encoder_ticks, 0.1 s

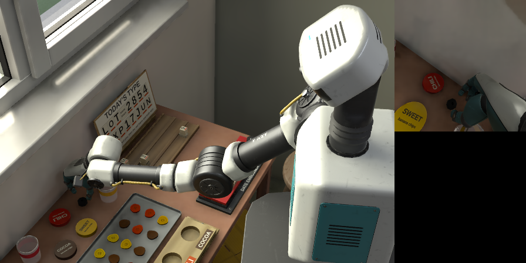R joints 39 6 45 -8 -47 21, 639 -326 47, 0 0 -100, 94 -34 0, 22, tips 15 21 125, 15 72 125, 7 44 74, -10 40 66, -21 39 60. Torso joints 369. Base. Camera 139 723 1275, 11 -74 -67, -99 -14 -1
2493,2118,2559,1959,1508,2290,22,15,21,125,15,72,125,7,44,74,-10,40,66,-21,39,60,369,0,0,2048

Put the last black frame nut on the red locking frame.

2494,2120,2553,1969,1516,2274,22,15,21,125,16,73,125,7,44,74,-10,40,66,-22,39,60,369,0,0,2048
